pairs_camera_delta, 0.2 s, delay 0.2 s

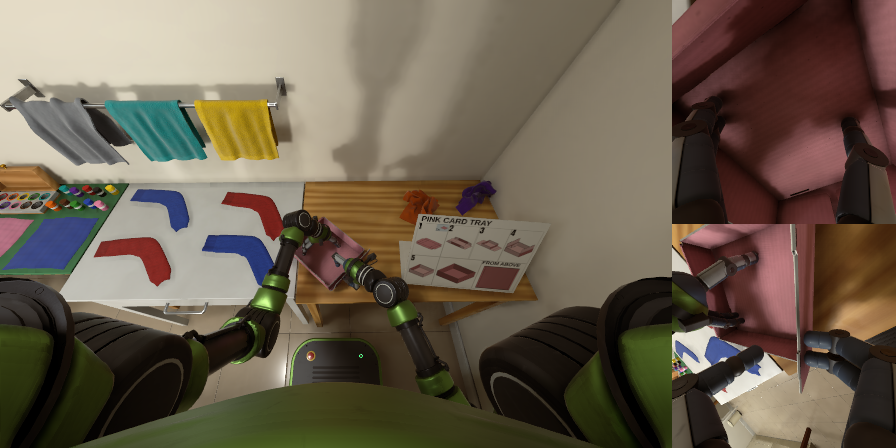R 21 165 794, -36 18 92, 63 77 10, 39, tips 0 -29 129, 12 27 131, -12 27 131. L -63 101 949, -1 53 85, 98 -15 10, 126, tips 0 75 146, 12 -74 147, -12 -74 147. Base. Head 0 57. Camera 870, 0 -54 -84

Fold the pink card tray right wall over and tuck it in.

R: position x=+56 y=+37 z=-1 rotation rx=+0.5 ry=-0.9 rz=+0.6 grip=-1 thumb thumb_x=+0 thumb_y=+0 thumb_z=+0 index index_x=+0 index_y=+0 index_z=+0 middle middle_x=+0 middle_y=+0 middle_z=-1 | L: position x=-1 y=+7 z=+7 rotation rx=-0.6 ry=-1.0 rz=+0.4 grip=-9 thumb thumb_x=+0 thumb_y=-5 thumb_z=+2 index index_x=+0 index_y=+3 index_z=+1 middle middle_x=+0 middle_y=+3 middle_z=+1 | base forward=+0 left=+0 turn_left=+0.0
